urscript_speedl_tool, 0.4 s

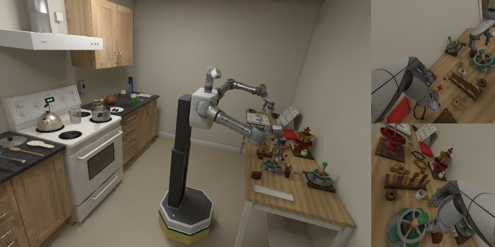R 826 733 1436, 0 100 0, 81 -1 59, 46, tips 13 20 134, 26 82 135, 7 81 136, -11 44 72. L 831 531 1790, 0 100 0, -84 0 55, 17, tips 16 -28 122, 18 -74 124, 7 -47 80, -11 -44 71. Base. Camera 1772, 3 37 93, 100 -9 0

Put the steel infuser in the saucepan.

speedl(in_tool([0.002, -0.004, 0.000, 0.00, 0.00, 0.00]), a=5) # right
rq_move(142) # right
set_thumb([0.000, 0.000, 0.000]) # right
set_index([0.000, 0.000, 0.000]) # right
set_middle([0.000, 0.000, 0.000]) # right
set_ring([0.000, 0.000, 0.000]) # right
speedl(in_tool([0.000, 0.000, 0.000, 0.00, 0.00, 0.00]), a=5) # left
rq_move(214) # left
set_thumb([0.000, 0.000, 0.000]) # left
set_index([0.000, 0.000, 0.000]) # left
set_middle([0.000, 0.000, 0.000]) # left
set_ring([0.000, 0.000, 0.000]) # left
set_base([0.000, 0.000, 0.000])
